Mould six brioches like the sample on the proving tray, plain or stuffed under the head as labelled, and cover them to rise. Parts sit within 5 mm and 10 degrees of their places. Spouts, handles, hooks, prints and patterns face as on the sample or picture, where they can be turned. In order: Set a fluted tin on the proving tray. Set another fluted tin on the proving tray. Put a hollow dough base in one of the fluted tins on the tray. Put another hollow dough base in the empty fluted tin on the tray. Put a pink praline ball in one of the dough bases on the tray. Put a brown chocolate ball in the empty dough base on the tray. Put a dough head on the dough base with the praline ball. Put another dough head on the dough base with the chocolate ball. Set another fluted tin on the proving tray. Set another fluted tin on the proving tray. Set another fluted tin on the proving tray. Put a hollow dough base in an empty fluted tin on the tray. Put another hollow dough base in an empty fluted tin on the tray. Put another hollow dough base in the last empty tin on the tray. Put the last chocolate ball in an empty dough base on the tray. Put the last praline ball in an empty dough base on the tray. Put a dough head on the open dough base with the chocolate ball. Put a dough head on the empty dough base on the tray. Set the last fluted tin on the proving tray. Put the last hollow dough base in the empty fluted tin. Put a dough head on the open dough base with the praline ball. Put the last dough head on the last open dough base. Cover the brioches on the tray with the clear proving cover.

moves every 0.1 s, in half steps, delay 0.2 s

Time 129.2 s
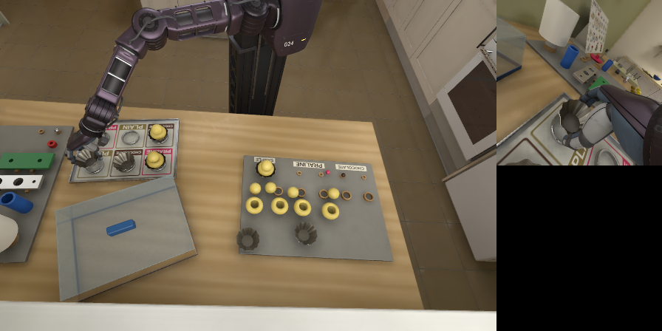C561 R385683352498599485404495474053t512508605i520575605m505571605r491535548l482534544e440616420

R506526500
R504514501
hold
hold
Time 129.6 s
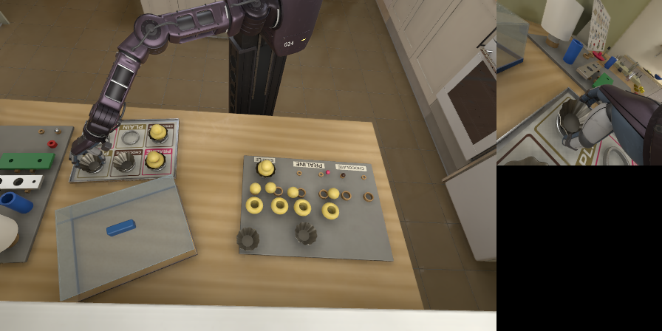C561 R386689352498599485404494474053t512508605i520575605m505571605r491535548l482534544e441618418

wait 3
R507500499
hold
Rt501505500i499496500
hold
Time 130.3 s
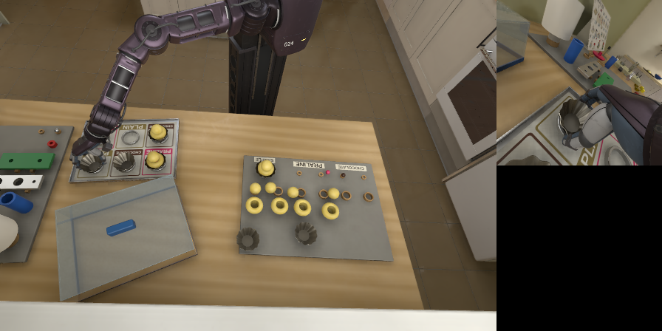C561 R386689352498599485404494474053t512508605i520575605m505571605r491535548l482534544e441618417

hold
Rt501503500i500498500m500498500
Rt500501500i501500500m500499500
Rt500498500i500502500m500502500
Rt500496500i500504500m500504500
Rt500490500i500509500m500511500r500500501l500500501
